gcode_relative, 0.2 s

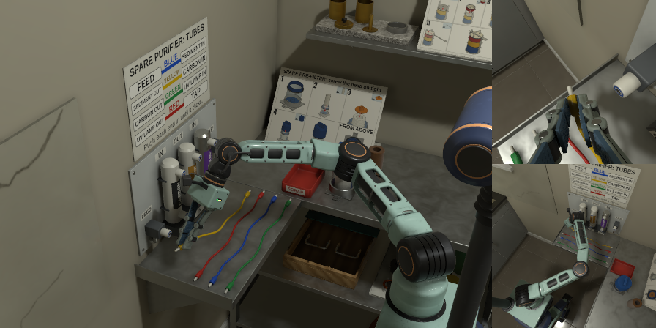R 659 74 113, 23 52 -82, 92 -40 0, 14. Base. Camera -30 1148 1189, 36 -76 -54, -90 -43 0

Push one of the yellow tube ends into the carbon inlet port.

G91 G1 X0.4 Y0.7 Z44.2 A0.1 B0.1 C-4.8 S0.0
